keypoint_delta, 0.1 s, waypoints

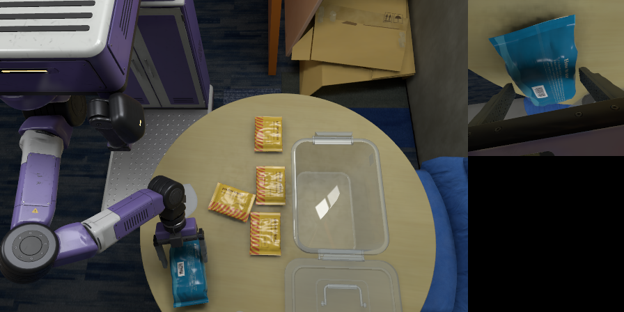R -213 1143 135, 7 82 -57, 99 0 13, 110. Camera 1209, -5 92 38, 100 6 0

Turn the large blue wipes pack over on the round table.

R501522500500501501500501501
